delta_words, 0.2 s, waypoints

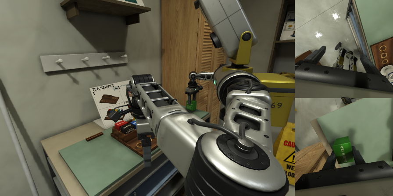R 333 409 1105, 0 100 0, -78 0 -63, 47. L -19 303 400, 0 100 0, -12 0 99, 110. Base. Camera 501, -1 31 95, 100 4 0

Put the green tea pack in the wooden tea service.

R left 69 up 65 near 42 ccw 15 close 2 L right 0 tipaway 0 open 1 B500500500
